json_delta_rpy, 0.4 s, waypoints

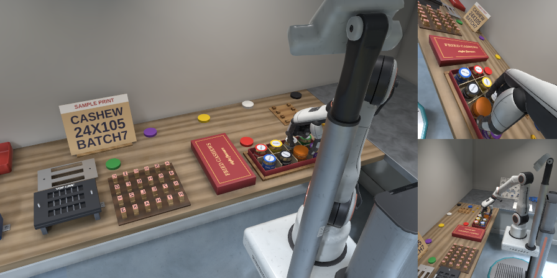R 418 -167 77, -1 -1 -100, 86 51 -1, 36, tips 20 27 177, 21 106 179, 9 62 97, -14 58 86, -31 57 78. Camera -435 537 914, 74 -29 -61, -35 -93 1

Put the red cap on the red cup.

{"arm": {"position": {"x": 35.9, "y": 28.0, "z": 32.8}, "rotation": {"roll": 0.4, "pitch": -0.6, "yaw": -0.3}, "grip": 0.28, "thumb": {"thumb_x": 0.1, "thumb_y": -1.6, "thumb_z": 0.0}, "index": {"index_x": 0.0, "index_y": 1.9, "index_z": 0.0}, "middle": {"middle_x": 0.0, "middle_y": -0.2, "middle_z": 7.8}, "ring": {"ring_x": 0.1, "ring_y": -0.1, "ring_z": 5.2}, "little": {"little_x": -0.1, "little_y": 0.0, "little_z": 4.4}}}
